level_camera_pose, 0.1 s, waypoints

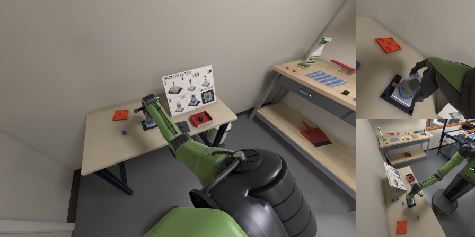R -202 601 572, -1 100 0, -42 0 91, 25, tips -2 18 125, 34 73 126, 6 45 70, -10 41 63. Head -38 48. Camera 1544, 0 74 67, 100 0 0
R449650393499600500458500591025t500500500i500500500m500500500r500500500 E500500

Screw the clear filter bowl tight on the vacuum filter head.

R449650393500600501459499591018t521509498i482491498m500500499r500500499 E501500
